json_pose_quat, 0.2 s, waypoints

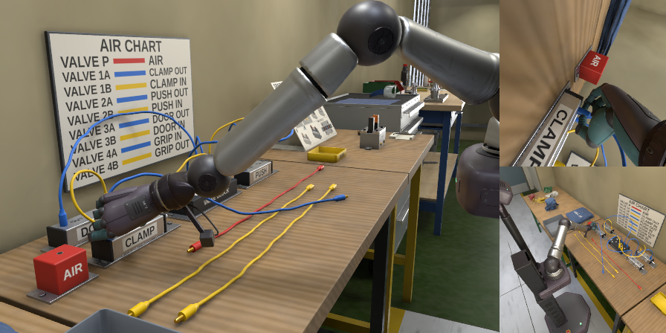R 737 402 56, 88 -23 -41, 21 97 -10, 1, tips 17 35 105, 18 58 107, 7 45 62, -10 43 56, -22 42 51. Base. Camera 126 967 366, 45 -86 -24, -89 -46 -2
{"arm": {"position": [0.737, 0.402, 0.056], "rotation": [0.534, 0.062, 0.837, -0.100], "gripper": 0.001, "thumb": [0.017, 0.035, 0.105], "index": [0.018, 0.058, 0.107], "middle": [0.007, 0.045, 0.062], "ring": [-0.010, 0.043, 0.056], "little": [-0.022, 0.042, 0.051]}, "base": [0.000, 0.000, 0.000]}

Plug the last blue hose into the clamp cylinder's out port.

{"arm": {"position": [0.736, 0.401, 0.057], "rotation": [0.534, 0.060, 0.837, -0.103], "gripper": 0.000, "thumb": [0.021, 0.059, 0.089], "index": [0.024, 0.034, 0.089]}}
